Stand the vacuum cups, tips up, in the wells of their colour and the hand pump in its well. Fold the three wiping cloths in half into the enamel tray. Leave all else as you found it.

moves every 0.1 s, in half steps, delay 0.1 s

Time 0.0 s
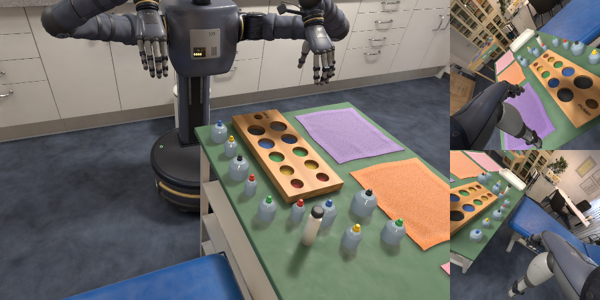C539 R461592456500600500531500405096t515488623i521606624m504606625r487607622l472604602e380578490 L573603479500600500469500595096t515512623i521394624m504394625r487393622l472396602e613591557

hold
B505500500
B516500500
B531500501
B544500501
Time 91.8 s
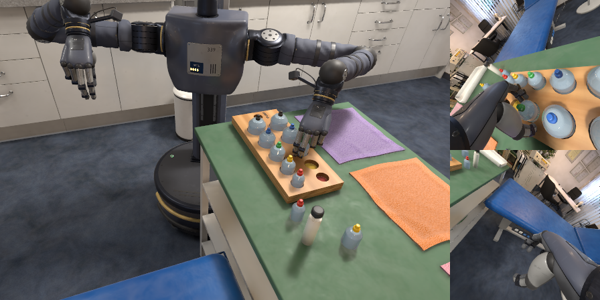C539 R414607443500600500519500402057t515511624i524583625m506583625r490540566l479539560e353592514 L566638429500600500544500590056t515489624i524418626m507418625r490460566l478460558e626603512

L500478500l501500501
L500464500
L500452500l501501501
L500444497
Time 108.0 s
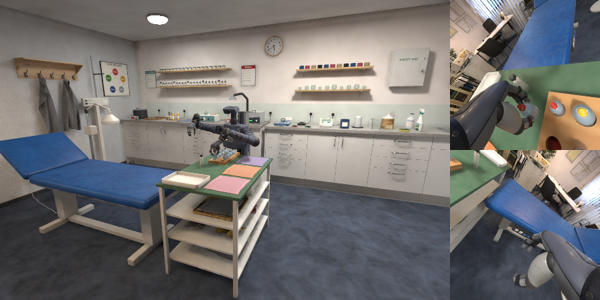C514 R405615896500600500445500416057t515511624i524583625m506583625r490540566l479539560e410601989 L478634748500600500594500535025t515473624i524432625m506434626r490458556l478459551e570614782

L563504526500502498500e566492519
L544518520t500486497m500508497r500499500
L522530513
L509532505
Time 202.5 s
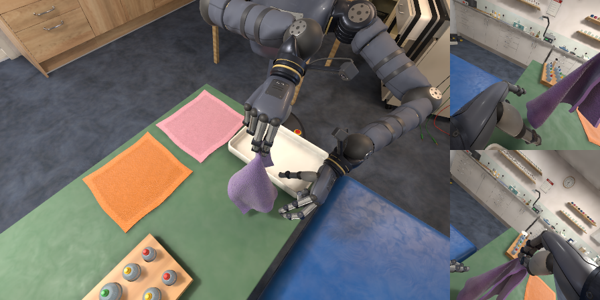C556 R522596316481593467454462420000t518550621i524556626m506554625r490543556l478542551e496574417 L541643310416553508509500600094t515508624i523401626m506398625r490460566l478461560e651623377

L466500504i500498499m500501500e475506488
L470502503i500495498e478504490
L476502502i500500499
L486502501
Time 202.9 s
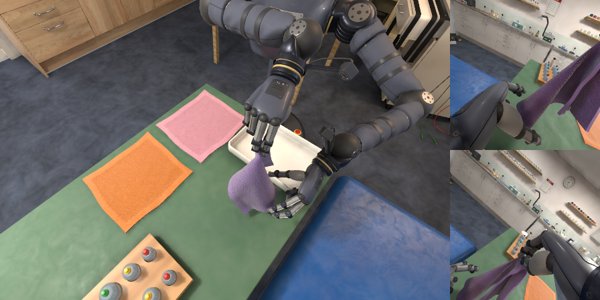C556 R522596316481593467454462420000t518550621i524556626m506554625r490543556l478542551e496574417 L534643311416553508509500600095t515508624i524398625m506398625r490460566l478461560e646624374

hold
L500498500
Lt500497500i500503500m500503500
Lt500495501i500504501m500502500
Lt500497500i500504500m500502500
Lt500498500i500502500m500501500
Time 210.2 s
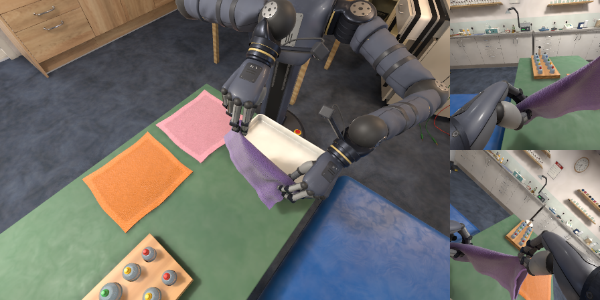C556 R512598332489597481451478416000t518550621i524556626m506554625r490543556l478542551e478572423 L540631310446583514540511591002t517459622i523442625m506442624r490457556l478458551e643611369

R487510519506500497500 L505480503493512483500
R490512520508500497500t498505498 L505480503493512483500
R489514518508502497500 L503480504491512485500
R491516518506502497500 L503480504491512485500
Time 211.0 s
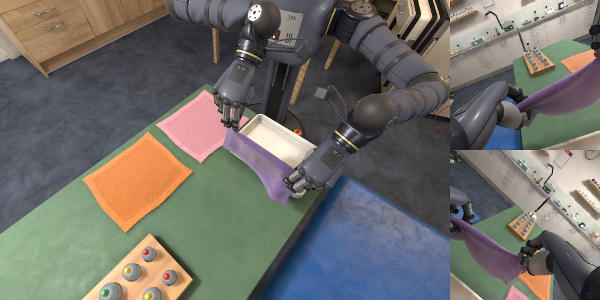C556 R508604340494599489449487415000t518549621i524556626m506554625r490543556l478542551e471575426 L543623312471595510559509580002t517460622i523442625m506443624r490457556l478458551e637603366

R493518516506500497500 L501482506491512483500
R495520517506500497500 L499482506491512485500
R495520515506502497500e489502504 L497480507491512485500
R495522515508502497500 L499482508493512483500
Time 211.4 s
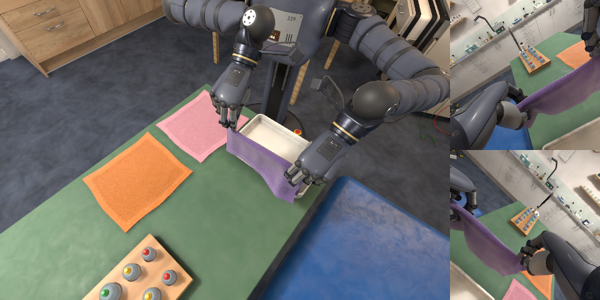C556 R507609344496600493449492414000t518549621i524556626m506554625r490543556l478542551e468578427 L543619313484599505567507574002t517460623i523442625m506443624r490457556l478458551e634599365

R496520513506500497500 L498482509493512483500
R496518511506500497500 L498484509494510487500
R496514509 L499488506494508491500
R497510507 L501492504497506492500
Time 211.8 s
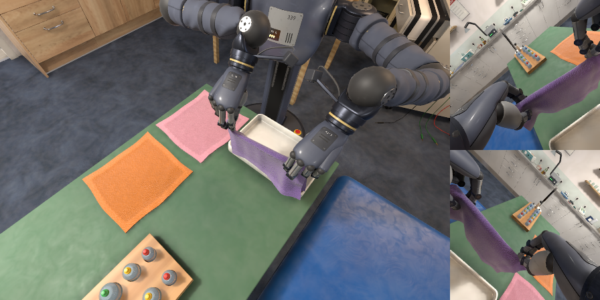C556 R506613347499600498448497415000t518549621i524556626m506554625r490543556l478542551e465579428 L543616314496600501574503568002t517460623i523442625m506443624r490457556l478458551e631595364

R498504502502500500500
hold
hold
hold
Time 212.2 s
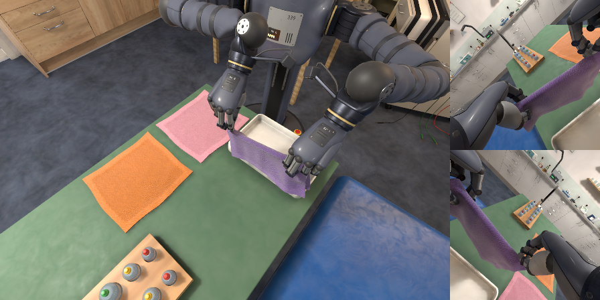C556 R506615347499600499448499414000t518549621i524556626m506554625r490543556l478542551e465580428 L543615315499600499576501565002t517460622i523442625m506443624r490457556l478458551e630594364

hold
hold
R500500502
hold
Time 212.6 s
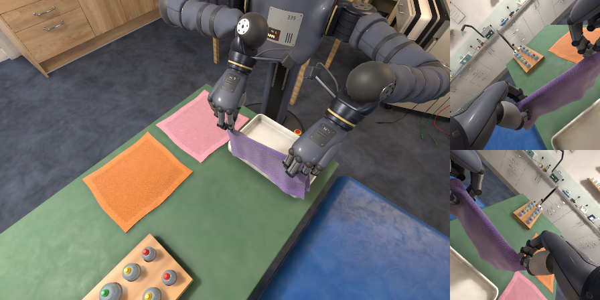C556 R506615347499600499448499414000t518549621i524556626m506554625r490543556l478542551e465580428 L543615315499600499576501566002t517460622i523442625m506443624r490457556l478458551e630594364

hold
hold
hold
hold
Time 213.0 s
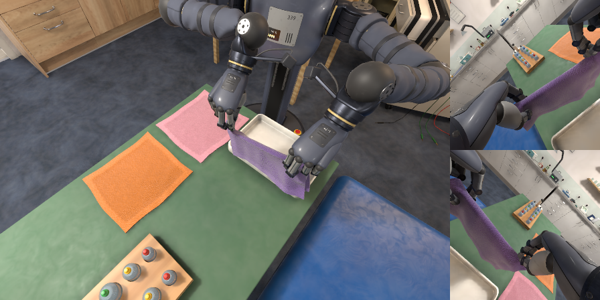C556 R506615347499600499448499414000t518549621i524556626m506554625r490543556l478542551e465580428 L543615315499600499576501566002t517460622i523442625m506443624r490457556l478458551e630594364

hold
hold
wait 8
R500506502 L500510502
R500512502 L500522502
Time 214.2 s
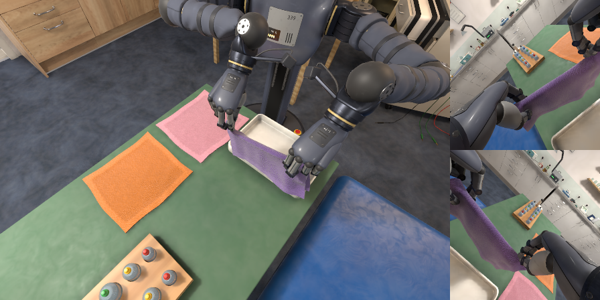C556 R506615347499600499448499414000t518549621i524556626m506554625r490543556l478542551e465580428 L543615315499600499576501566002t517460622i523442625m506443624r490457556l478458551e630594364

R498518502 L500530502
R499520504 L499534504
R501522504 L499536504
R501522504 L499534504
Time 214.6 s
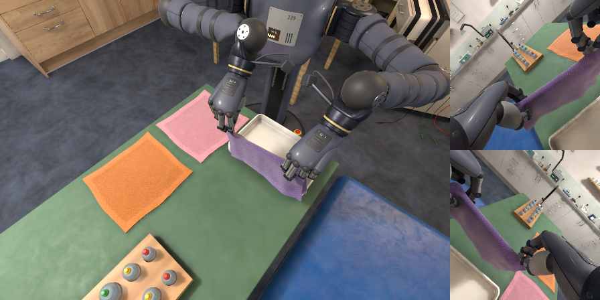C556 R506618348499600499448498415000t518549621i524556626m506554625r490543556l478542551e464582428 L543621315499600499576501566002t517460622i523442625m506443624r490457556l478458551e632597364

R501520504 L501534504
R501520504 L501536504
R503520504 L501534504
R503520504 L501534504
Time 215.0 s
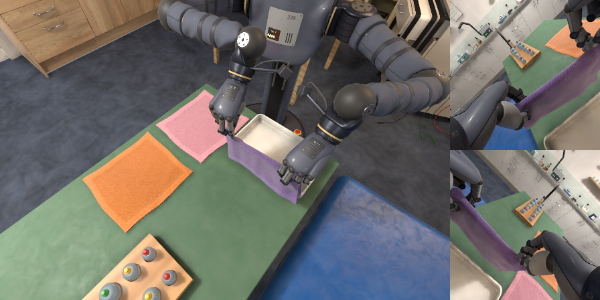C556 R506623349499600499448499414000t518549621i524556626m506554625r490543556l478542551e463584429 L543629316499600499576501566002t517460622i523442625m506443624r490457556l478458551e633600365

R503518506 L501534506
R503518508e493502505 L502534510
R508518513 L506528513498500502500
R513516518 L513524516497500505500
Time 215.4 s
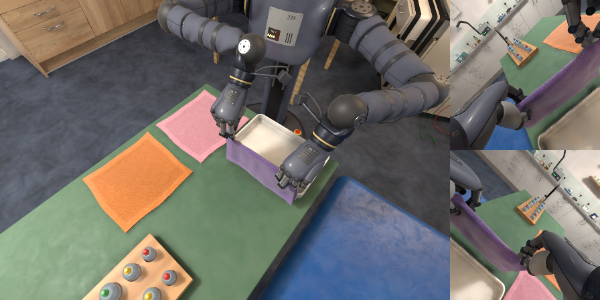C556 R507627350499600499448499414000t518549621i524556626m506554625r490543556l478542551e462586429 L543636318499600499576501566002t517460622i523442625m506443624r490457556l478458551e635604365

R518514521 L518518519497500505500
R521512525 L520514523496500503500
R521512527 L519510525496500503500
R521510527 L518510523497500505500
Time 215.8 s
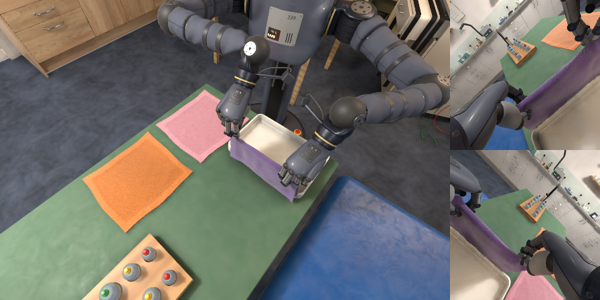C556 R511631354499600499448498414000t518549621i524556626m506554625r490543556l478542551e462587429 L547641322496600497575505566002t517459622i523442625m506443624r490457556l478458551e641606368

R521510527 L520512523497500505500
R523512526 L520512523496500503500
R521512525 L518514523498500502500
R518514523 L516514519497500505500
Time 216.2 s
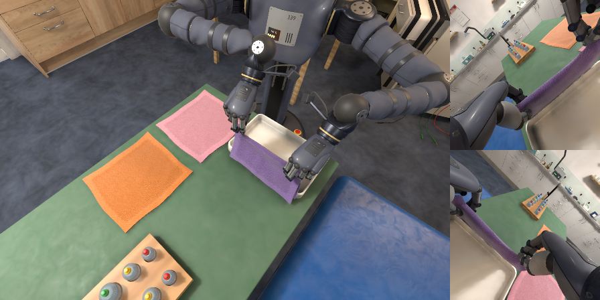C556 R515633360499600499448498415000t518549621i524556626m506554625r490543556l478542551e462589428 L551643327493600494575509565002t517459622i523442625m506443624r490457556l478458551e649608371

R518516523e504502497 L515514517497500505500
R518518521e504502497 L515514517497500505500
R518518521e502506498 L515514516495500505500
R518520521e502506498 L513514516495500505500
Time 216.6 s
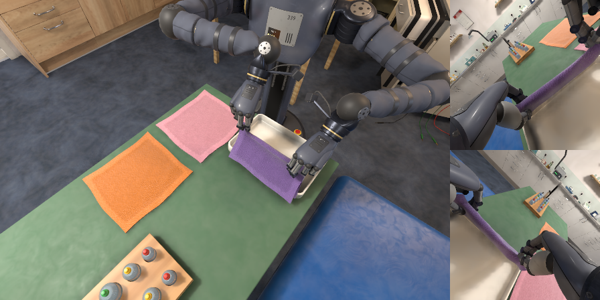C556 R520637365499600499448498415000t518549621i524556626m506554625r490543556l478542551e463590428 L555647331490599491575514565002t517459622i523442625m506443624r490457556l478458551e654609375

R518520521e505512495 L513516516497500505500
R516520521e505512495 L513516514497500505500
R516520519e507510495 L513516514495500505500
R515520517e507510495 L513516516495500505500
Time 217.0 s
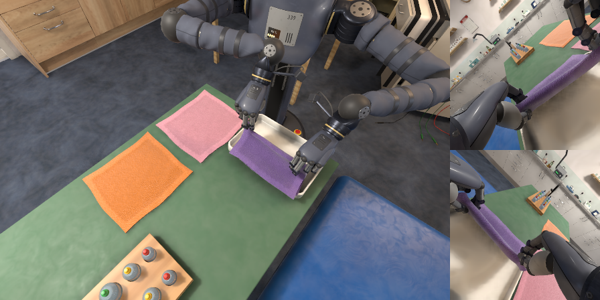C556 R524641369499600499448498414000t518549621i524556626m506554625r490543556l478542551e464592427 L557650334486598488574519565002t517459622i523442625m506443624r490457556l478458551e660609379

R515522517e507512495 L513516514497500505500
R513522518e507512495 L510516512497500505500
R513522516e507512495 L510516512495500505500
R513522516e506512497 L510516512495500507500
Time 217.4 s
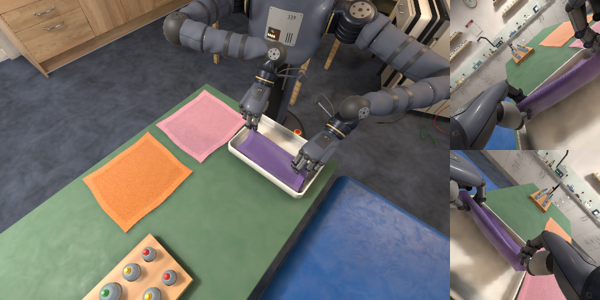C556 R527646373499600499448499415000t518549621i524556626m506554625r490543556l478542551e465594426 L560654337482597485573523564002t517459622i523442625m506443624r490457556l478458551e664609382

R513524518e506514497 L512518512497500507500e517500515
R513522516500500500500e506512497 L510514512497500505500e515492514
R511520514 L510510512494500503500
R511520516 L509512515496500503500
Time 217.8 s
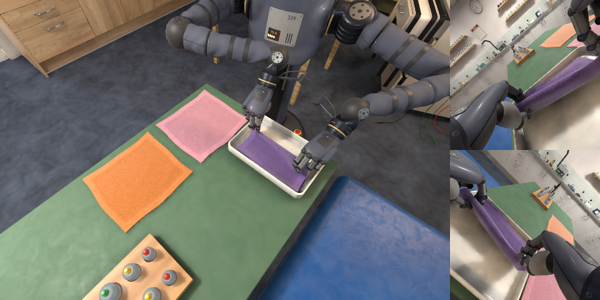C556 R530651376499600499448498415000t518549621i524556626m506554625r490543556l478542551e467597425 L562657339478596481572529563002t517459622i523442625m506443624r490457556l478458551e668609386

R513518516 L508508511497500505500
R513518516 L510508508497500505500
R513516514 L510508510
R511516514 L510506510498500502500
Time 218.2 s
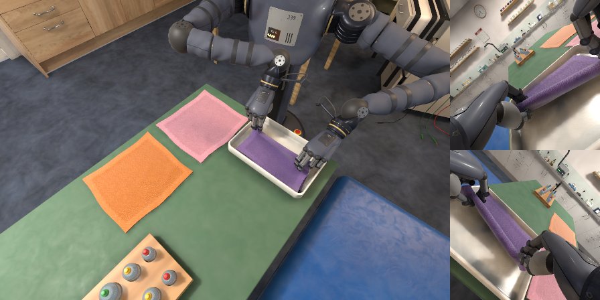C556 R533656380499600499448498414000t518549621i524556626m506554625r490543556l478542551e469600424 L564659342475595479571533562002t517459622i523442625m506443624r490457556l478458551e670609389

R511514516 L510506510498500502500
R513512516 L508506511
R513512514 L508504511
R508510511 L508502509
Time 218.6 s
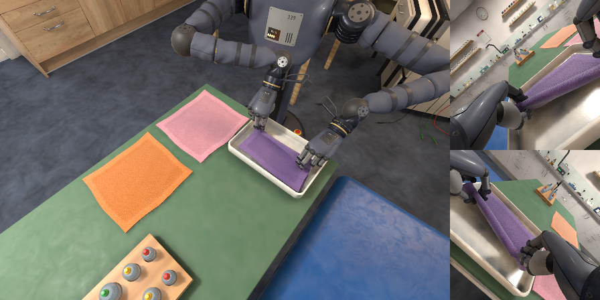C556 R536659383499600499448498414000t518549621i524556626m506554625r490543556l478542551e470602423 L566661344474594478571534562002t517459622i523442625m506443624r490457556l478458551e672609391

R503504508 L505502505
hold
hold
R500502500
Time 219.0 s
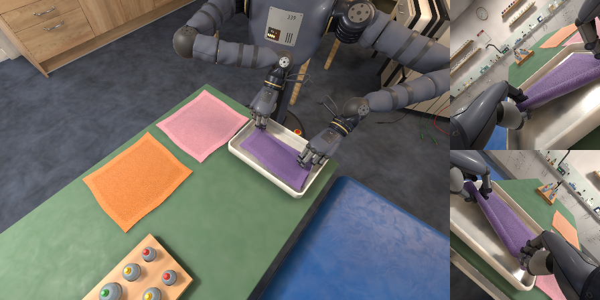C556 R537660385499600499448498415000t518549622i524556626m506554625r490543556l478542551e471603422 L567661345474594478571534562002t517459622i523442625m506443624r490457556l478458551e673608392

L500498500
R500500500t498501500i498494498m500496498r500499502l501499502
Rt498493502i499499499m500501499r500498507l500499503 L502498500502500498500
Rt498488503i500502500m500504500r500498506l501498507 L502498502t499493498
Rt499488502i500503500m500505501l500499504 Lm500503499
Rt499490501i500504500m500505501r500500502 L500498502502500498500t499497499i500503499m500502499r500501502l500501501
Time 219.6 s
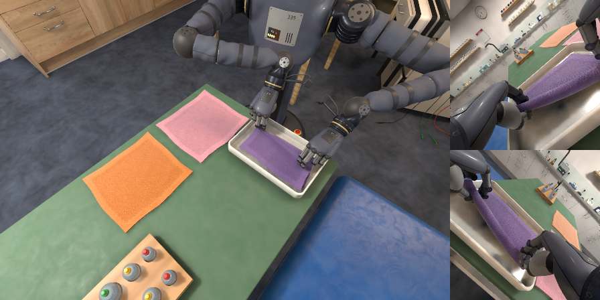C556 R537660385499600499448498414000t516543623i524555625m506555625r490541561l478541555e472603422 L568661345475594478571533562002t517459622i523442625m506443624r490457556l478458551e673608392

Ri500503500r500500502l500500502 L500498502t498505501i500498500m500497500r500501504l501501503
R500498498t500496500i500504500m500504500r500500502 L500498502t498510502i501495501m500495501r501503507l501502507
Rt500496500i500504500m500504500r500500502 L501498504502500498500t498510502i500495501m500494501r500502507l501502506
R498496500r500500502l500499501 L503496504504500497500t499509501i500495501m500494501r500501505
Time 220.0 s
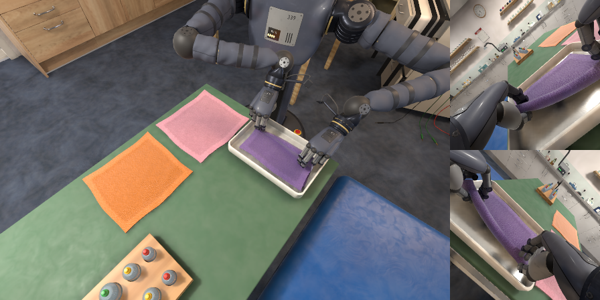C556 R537660384499600499448498415011t515533624i524560625m506560625r490541564l478540558e472603422 L568661346476595479571532562009t516464623i523440625m506440625r490459560l479460555e673608392

R498496500t500496500i500504500m500504500 L503494506504500497500t500505500i500497500m500497500l500500502
R498496500l501499501 L503494506503500495500t500504500i500496500m500496500r500499502
R500496500t501497500i500503500m500503500 L503494506505500495500l500500501
R500494498i500502500m500502500 L505494503505500495500t500504500i500496500m500496500r500500501
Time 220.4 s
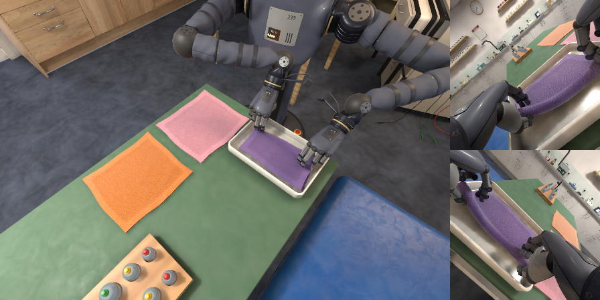C556 R537659384499600499448498415021t514529624i524564625m506565625r490540566l478539559e471603422 L569660347479596481572528563023t515472624i524434626m506434625r490460565l479461559e674607392

R500494498t500497500i500503500m500503500 L505492503503500495500
R498496500 L503492506503500495500t500505500i500496500m500496500
R498494500t500496500i500503500m500503500 L503492506503500495500t500503500
R500490500 L503490506505500495500t500504500i500496500m500496500
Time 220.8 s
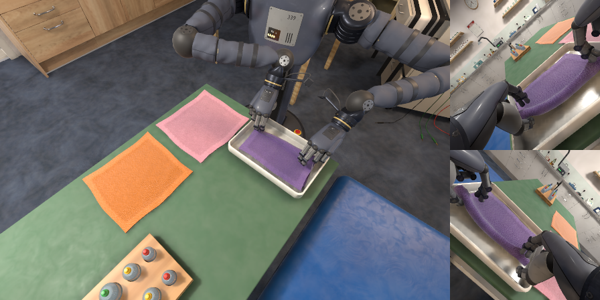C556 R536658384499600499448498414027t515526624i524567625m506568625r490540566l479539560e471602422 L570658348482597485573524564032t515476624i524430626m506430625r490460566l478461560e673606392

R500488500t500496500i500504500m500504500 L505486505505500495500
R498484498m500503500e496484501 L505484505505500493500t500505500i500496500m500496500
R496480499t500496500i500504500m500504500 L505480505505500493500t500503500
R498480500 L503480506505500493500t500505500i500495500m500496500
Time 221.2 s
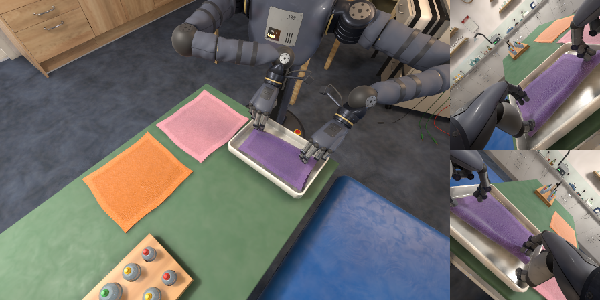C556 R536655384499600499448498414034t515522624i524571625m506572625r490540566l479539560e471600422 L571655349486598488574518565040t515481624i524426626m506426625r490460566l478461560e673605391

R498480500t500497500i500503500m500503500 L503480506505500495500t500503500i500497500
R496478499 L501478504505500495500t500504500i500496500m500496500
R492476499t500497500i500503500m500503500 L498476502505500495500m500497500
R486470499 L490470500505500495500t500502500i500498500
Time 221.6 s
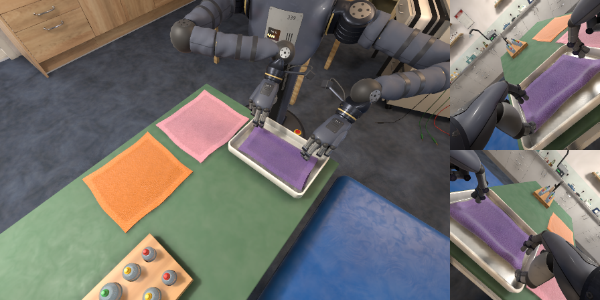C556 R536651384499600499448498415041t515519624i524575625m506575625r490540566l479539560e470598423 L572651350491599492575512565049t515485624i524421626m506421625r490460566l478461560e673604390

R481462495t500496500i500504500m500503500 L483462497505500495500t500502500i500498500m500498500
R475458495m500503500e482458513 L479456494503500495500
R473454495t500496500i500503500m500503500e481442518 L476452492503500495500t500502500i500498500
R475454495t500497500i500503500m500503500e479448520 L477454494505500495500m500499500
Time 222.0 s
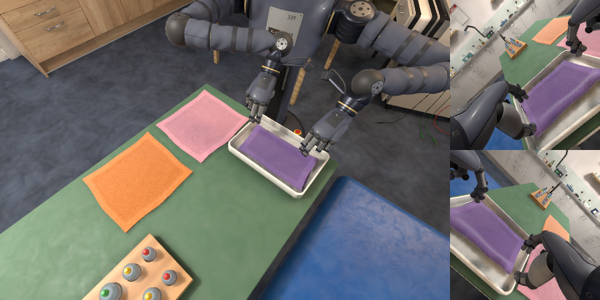C556 R531643383499600499448498414049t515515624i524579625m506579625r490540566l479539560e467592425 L569643350494600495575507566054t515488624i524419626m506418625r490460566l478461560e668604386

R477456494t500496500i500503500m500503500 L479456496505500495500
R481464495 L483464495
R486476499 L489476496502500498500
R494486499 L496488499
